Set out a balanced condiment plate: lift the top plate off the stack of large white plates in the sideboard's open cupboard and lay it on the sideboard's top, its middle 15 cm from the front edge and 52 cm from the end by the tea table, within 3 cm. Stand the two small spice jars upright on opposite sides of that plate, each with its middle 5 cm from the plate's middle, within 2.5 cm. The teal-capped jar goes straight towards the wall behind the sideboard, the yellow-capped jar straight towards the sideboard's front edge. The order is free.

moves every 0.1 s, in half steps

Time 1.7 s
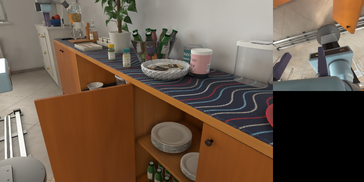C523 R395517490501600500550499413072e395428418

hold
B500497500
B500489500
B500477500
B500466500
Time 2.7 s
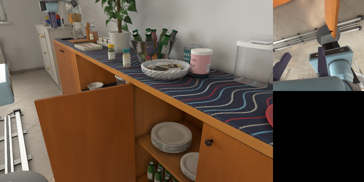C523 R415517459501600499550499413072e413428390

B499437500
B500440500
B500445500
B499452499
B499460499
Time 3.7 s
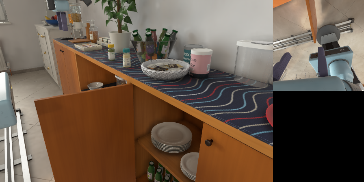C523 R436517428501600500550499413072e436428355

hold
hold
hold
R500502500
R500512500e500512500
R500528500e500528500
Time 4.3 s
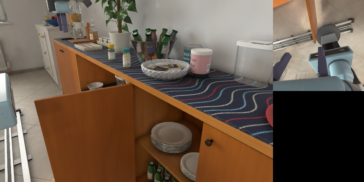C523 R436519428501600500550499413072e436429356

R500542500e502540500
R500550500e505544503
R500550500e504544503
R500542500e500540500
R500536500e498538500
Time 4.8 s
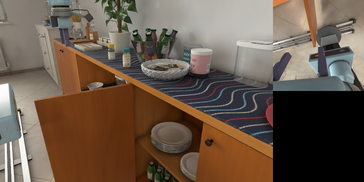C523 R436532428501600500550499413072e436441356

R500538500e498538500
R500540500e500540500
R500538500e500540500
R500534500e496538497
R500522500e493532494
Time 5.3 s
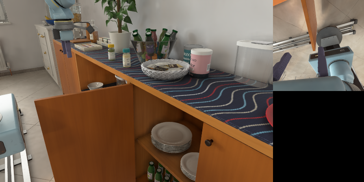C523 R436542428501600500550499413072e436451356

hold
hold
hold
hold
hold
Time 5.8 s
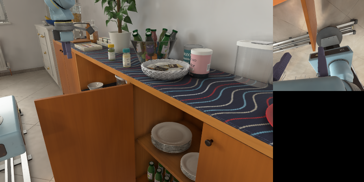C523 R436542428501600500550499413072e435453355

R511506494504506503460
R523510488507514506460
R536516483511522506460
R545520479513530507500
R550522476516532510500
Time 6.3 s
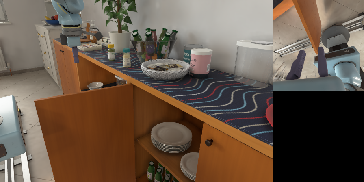C523 R445546424496600509532510406030e438457348

R552522476518532510500
R552524476519532508500
R550522478517530508500
R552524476519530508500
R549526479521530508500
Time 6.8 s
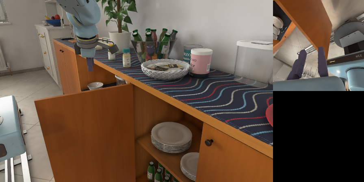C523 R459552417493596528502528404030e443466334

R547528481521530508500
R546530483521530508500
R546534483520530510500
R546536485520528510500
R545542489522530511500
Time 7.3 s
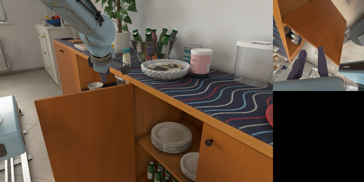C523 R472561413495587548472545415030e447479321

R543546490522530511500
R540548492521528508500
R540552494520530510500
R537558497518530510500
R537566499518530510500
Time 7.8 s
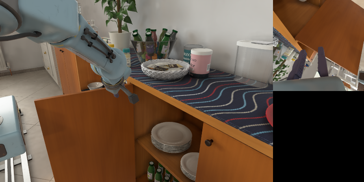C523 R483576411503576564446555437030e453494314

R536574503516532510500
R536582505514532511500
R535590509513534509500
R535598509509534506500
R534602511505532503500
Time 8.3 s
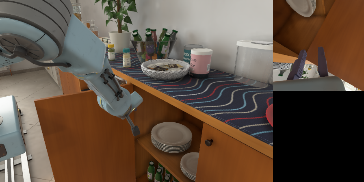C523 R492600414518569570425556464030e463504324

R536602512500530500500
R538602516495530495500
R539600520492526490500
R539598527489522485500
R540596535485518483500
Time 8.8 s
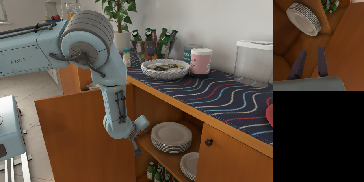C523 R503628419538570560422560480030e475516353

R539590547484512476500e518570620
R539584557484508470500e508576618
R538572565485504466500
R535560570485502462500
R529550565489500463500
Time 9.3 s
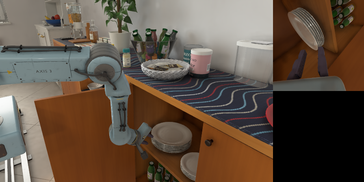C523 R513648435561563549441577474030e477537384

R524542560490498467500
R521530545493498474500
R514520531496498481500
R507508516498500489500
hold
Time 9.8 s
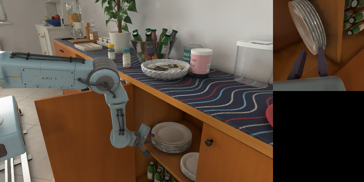C523 R517654444570553547456585470030e473550396

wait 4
R500500502
hold
hold
hold
R511508508500500500490
R523516515
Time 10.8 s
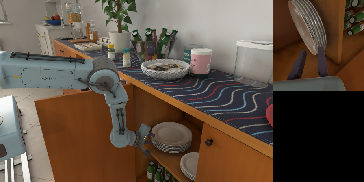C523 R518655445570553547456585470028e473550397

R527514518e495524505
R525506515e495514503
R520502512
R516498511
R511496506
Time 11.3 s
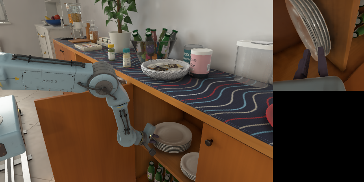C523 R524657449570553547456585470020e471554399

R505496503500500498500
R504492503503500496500
R504488503506500493500
R505486503506500491500
R504488503506500491500
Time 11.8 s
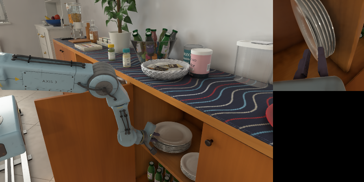C523 R525654450572549549459587473020e472554398

R504492503506500493500
hold
hold
hold
R500500500500500500480
hold
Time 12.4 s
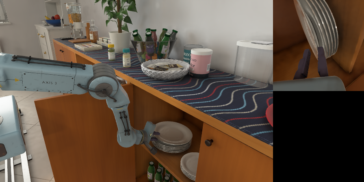C523 R526653450574545550462589475017e472555397

hold
hold
hold
hold
R495500495500500498500
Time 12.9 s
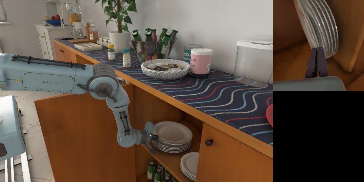C523 R526653450574545550462589475003e472555397

R486500489503500496500
R479498485503500495500
R473496482506500491500
R471496482506500491500
R477498485506500493500
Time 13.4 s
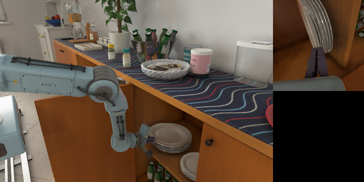C523 R520653446576540551467592478003e473556393

R485498493
R495498497
hold
hold
R500500498500500500514
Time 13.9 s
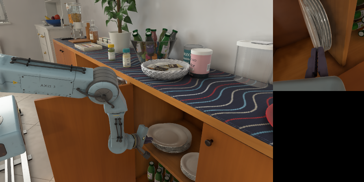C523 R518653445577538552468593479003e473557392

hold
hold
hold
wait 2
R502504502
R504512503
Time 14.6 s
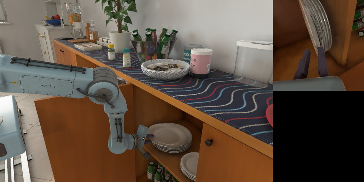C523 R518653445577538552468593479020e473557392

R511518508
R521516515
R523510517
R516500511
R507496504
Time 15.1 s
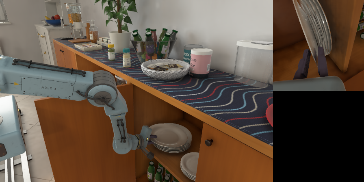C523 R523656448577538552468593479020e471561395

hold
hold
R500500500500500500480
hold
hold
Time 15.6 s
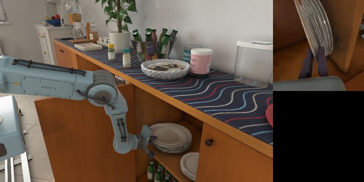C523 R523656448577538552468593479007e471560395

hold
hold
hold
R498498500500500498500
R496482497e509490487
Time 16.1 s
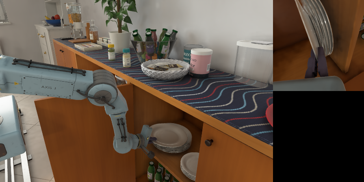C523 R523655448577538551469593479003e471560395

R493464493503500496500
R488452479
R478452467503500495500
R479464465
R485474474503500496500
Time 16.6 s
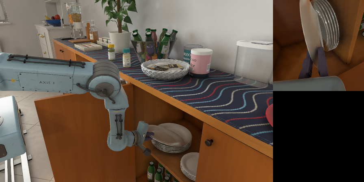C523 R518645441578536552471593480013e475551388

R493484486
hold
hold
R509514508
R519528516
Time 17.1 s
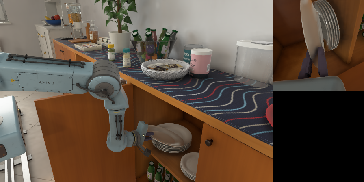C523 R519646441578535552471594481012e475550387

R522536521500500500500
R522532521500500500500
R516532513500500502500
R509526508
R504514503500500500500
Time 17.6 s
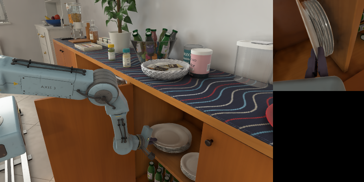C523 R523654445577538552469593479003e472559392

hold
hold
hold
R500500500500500500514
hold
hold
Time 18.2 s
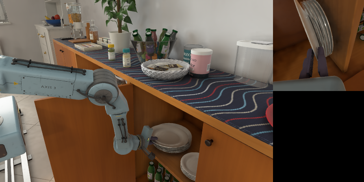C523 R523655445577538552468592479018e472559393

hold
R500504502
R499510506
R498508508
R503500507
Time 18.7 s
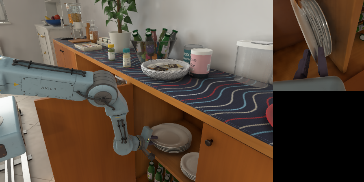C523 R523656446577538552468593479020e472561394

R505496503
hold
hold
R500500500500500498480
hold
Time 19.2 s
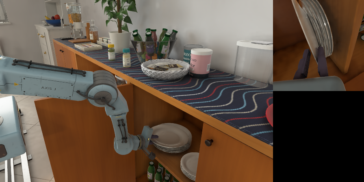C523 R524656446577537552469593479018e472561394

R500500500500500500500
hold
hold
hold
R500498500
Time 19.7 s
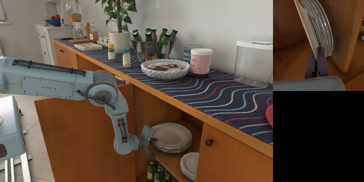C523 R524655447577538552469593479003e472560394

R496482497e507486485
R493464493503500496500e512474482
R485452483505500495500e515464477
R473452472503500495500e515458464
R475460470
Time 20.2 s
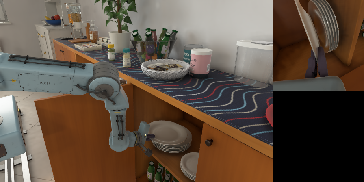C523 R519646442578536552470593480003e475552389

R482474480503500496500
R490488490
hold
hold
R500498500
R498496498503500496500
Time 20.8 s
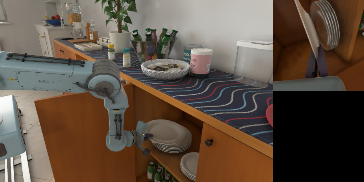C523 R517644440578535552471594480003e476549386

R493492486
R488488471
R478482447
R470474426
R463468413
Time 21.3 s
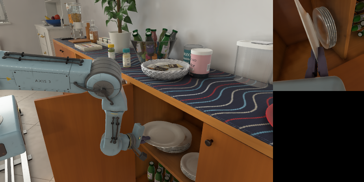C523 R513640429578534552471594481003e477545377

R460468408
R460468406500502498500e503472417
R461466404e499472416
R461466404e495472417
R462464406
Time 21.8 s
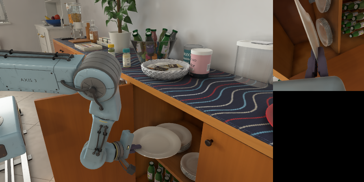C523 R501631403578534552471594481003e478537355

R462458406
R465448411502502498500
R472434419
R478424428
R485412442
